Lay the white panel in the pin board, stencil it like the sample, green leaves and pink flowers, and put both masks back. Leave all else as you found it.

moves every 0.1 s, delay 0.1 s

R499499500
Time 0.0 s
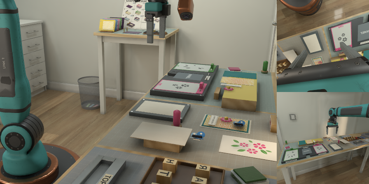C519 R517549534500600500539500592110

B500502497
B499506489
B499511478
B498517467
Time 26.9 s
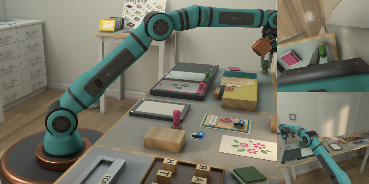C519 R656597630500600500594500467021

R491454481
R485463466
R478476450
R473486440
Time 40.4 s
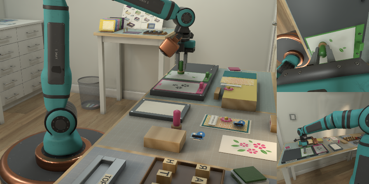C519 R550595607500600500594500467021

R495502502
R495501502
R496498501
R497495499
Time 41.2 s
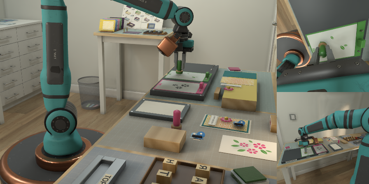C519 R548594603500600500594500467021

R498504495
R497502500
R496502501
R495502502
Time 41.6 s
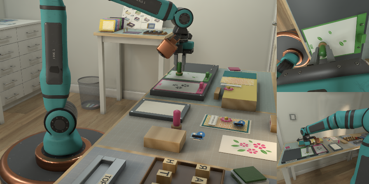C519 R547595601500600500594500467021

R494502502
R494501502
R495498502
R498495500
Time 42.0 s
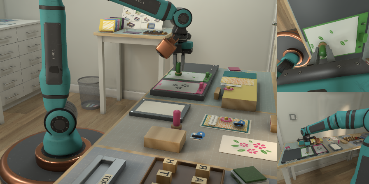C519 R546595601500600500594500467021

R506494488
R513496477
R513501477
R508505485
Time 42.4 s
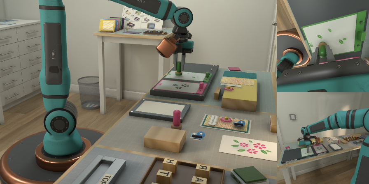C519 R548594597500600500594500467021

R501504495
R497502500
R496502501
R495502502
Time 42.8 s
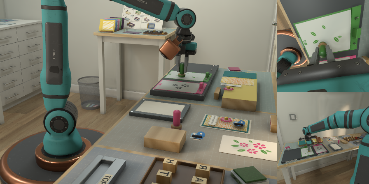C519 R550595594500600500594500467021

R495502502
R494502502
hold
hold
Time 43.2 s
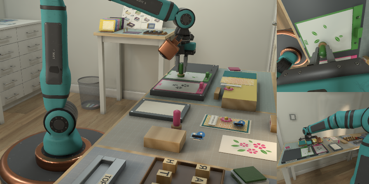C519 R548595595500600500594500467021

hold
hold
R498494501
R499485502
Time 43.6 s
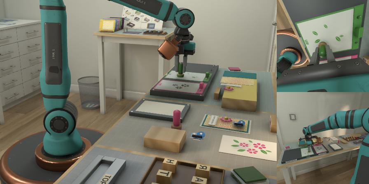C519 R548595595500600500594500467021

R505473503
R513464506
R529468510
R544475515
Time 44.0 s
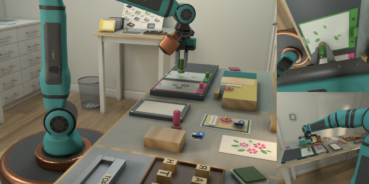C519 R551587596500600500594500467021

R557486519
R563493522
R566497523
R567498523
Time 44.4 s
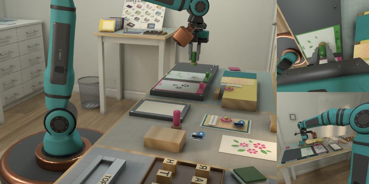C519 R568582601499600499594500467021

R567499523
R568499523
R568499523
R568499522
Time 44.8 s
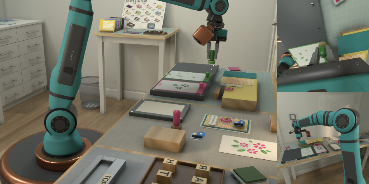C519 R590582609499600499594500467021

R567499522
R567499522
R567499523
R568499523
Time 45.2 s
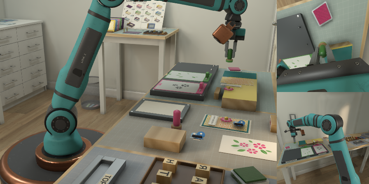C519 R610582615499600499594500467021

R568499523
R568499523
R567500523
R566502522
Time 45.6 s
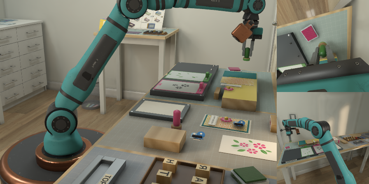C519 R632582622499600499594500467021

R559508520
R549517516
R532529511
R517537506
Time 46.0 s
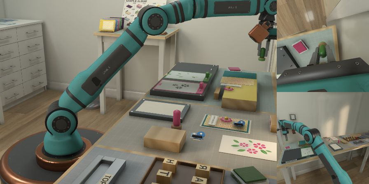C519 R653586629499600499594500467021

R506537503
R501532501
R500523501
R499515501
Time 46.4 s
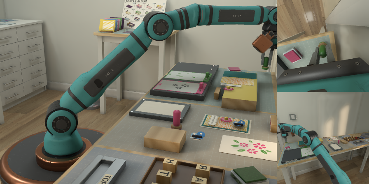C519 R656596630500600500594500467021

hold
R499503501
R499500500
hold
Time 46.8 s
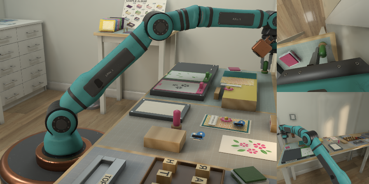C519 R656600630500600500594500467021

hold
R499499500500500500525
hold
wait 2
R498494501
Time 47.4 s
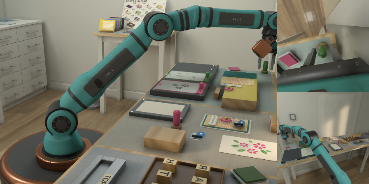C519 R656601630500600500594500467046

R499486501
R499475501
R499465501
R492463497500497499500
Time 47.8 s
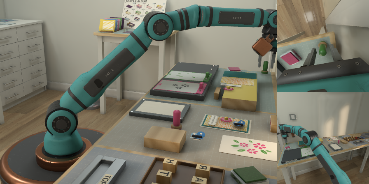C519 R656596630500600500594500467046

R481469492500490499500
R465478484500481500500
R450487477500472500500
R439493471500466500500
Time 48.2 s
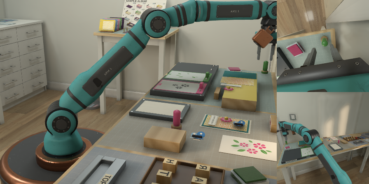C519 R650587627500600500598500479046

R433496468500463500500
R431498467500462500500
R430499467500461500500
R430499467499461500500
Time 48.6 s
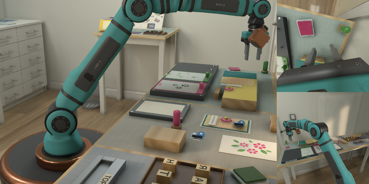C519 R630587617500600500598500519046

R430498467499461500500
R430498467499461500500
R430499467500461500500
R430499467500461500500
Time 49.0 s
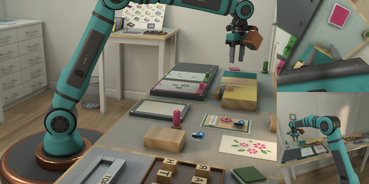C519 R610587607500600500584500555046

R430499467500461500500
R435502470499463500500
R443509473499468500500
R457519480499476500500
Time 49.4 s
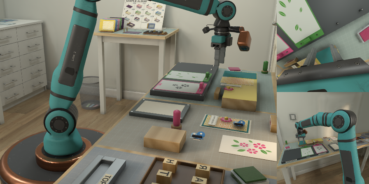C519 R586587595501600500549500587046

R473528488500485501500
R486529494
R494524498500497500500
R497515499500499500475
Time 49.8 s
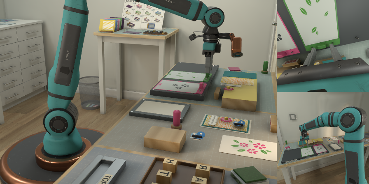C519 R578596591500600500533500594046

R498507500
hold
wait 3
R499493501500500500490
R499485502
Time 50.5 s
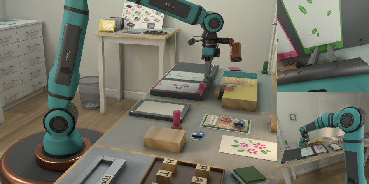C519 R578598591500600500533500594027

R501477507
R504475515
R510480532
R517488548
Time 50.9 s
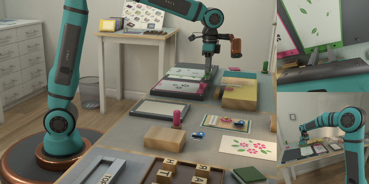C519 R578593593500600500533500594027

R521494562
R523498568
R523498569
R522501566
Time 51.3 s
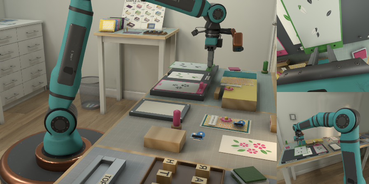C519 R585590612500600500533500594027

R517506553
R512513537
R506516521
R502516510
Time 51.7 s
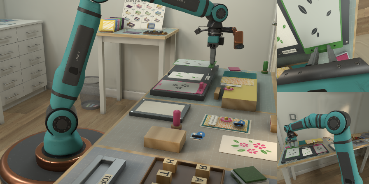C519 R591593628500600500533500594027

R500514504
R499511502
R499507500
hold
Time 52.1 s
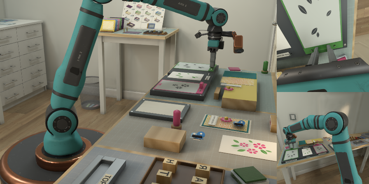C519 R591598630500600500533500594027

hold
R499500501500500500519
hold
R499500501
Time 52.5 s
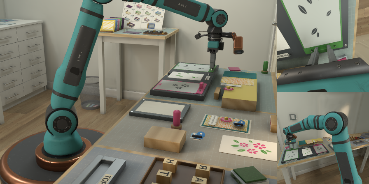C519 R591598630500600500533500594042

hold
R499498500
R499491500
R499483499
R497477495
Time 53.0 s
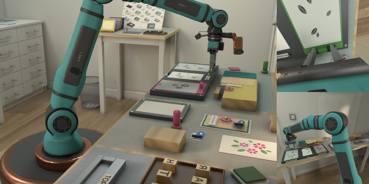C519 R591598630500600500533500594046

R494475486
R488479470
R482485453
R477491440
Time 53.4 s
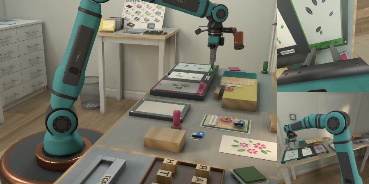C519 R590591624500600500533500594046

R474495434
R473497431
R473498431
R473499430
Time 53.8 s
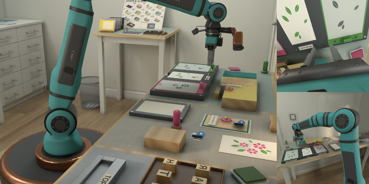C519 R582589603500600501533499594046

R474499431
R474499430
R474499430
R473499430
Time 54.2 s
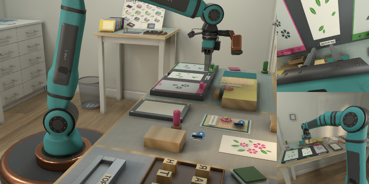C519 R574590581500600501533499594046

R473500432
R476504438
R480509447
R486516464
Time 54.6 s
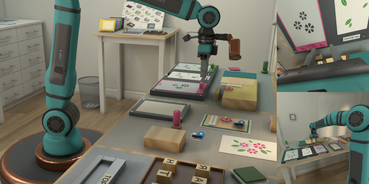C519 R566590559500600501533499594046

R491521480
R496520492
R497516498
R499509500
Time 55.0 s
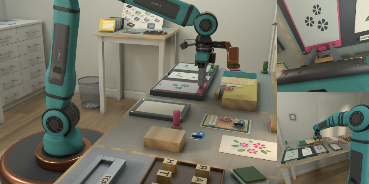C519 R564597552500600501533500594046

hold
hold
R499499501500500500475
hold
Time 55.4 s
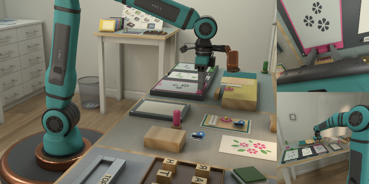C519 R564599552500600500533500594046

hold
hold
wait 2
R499490500500500499490
R499482501
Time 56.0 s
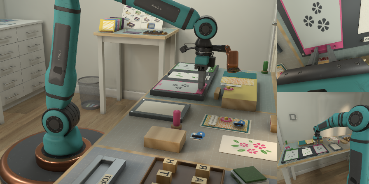C519 R564599552500600500533500594027

R501477506
R504477515
R511482532
R516489549
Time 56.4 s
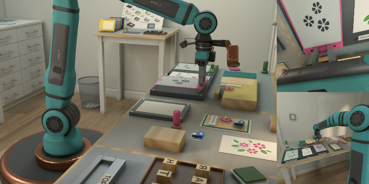C519 R565592555501600500533500594027

R521495562
R523497568500500500500
R523499569
R522501567
